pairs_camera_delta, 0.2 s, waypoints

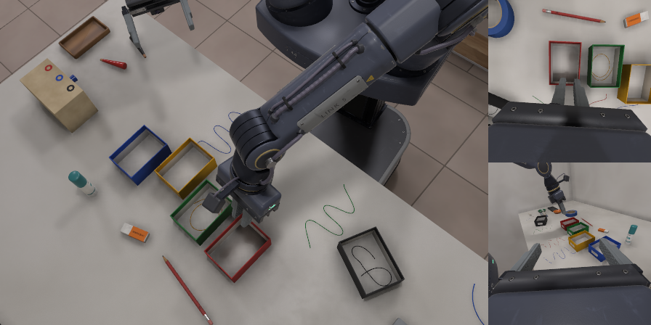R -173 -279 924, 32 92 -24, -95 32 -3, 110. L -4 100 807, -11 59 80, -67 -63 38, 14. Camera 886, -10 -43 -90

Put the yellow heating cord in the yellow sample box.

R: position x=+0 y=+0 z=+0 rotation rx=+0.0 ry=-0.1 rz=+0.0 | L: position x=-31 y=-4 z=+12 rotation rx=-0.2 ry=+5.6 rz=+8.4
